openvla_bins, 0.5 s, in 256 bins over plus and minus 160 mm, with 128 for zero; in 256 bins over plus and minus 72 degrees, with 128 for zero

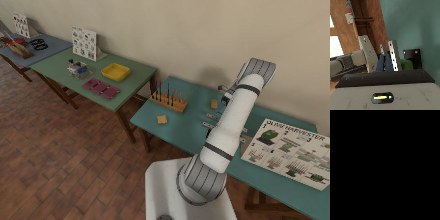R 338 6 785, -65 76 5, 36 25 90, 4. Base. Camera 808, 0 -62 -79

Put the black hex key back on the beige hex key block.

128 128 126 129 127 128 0 128 128 128
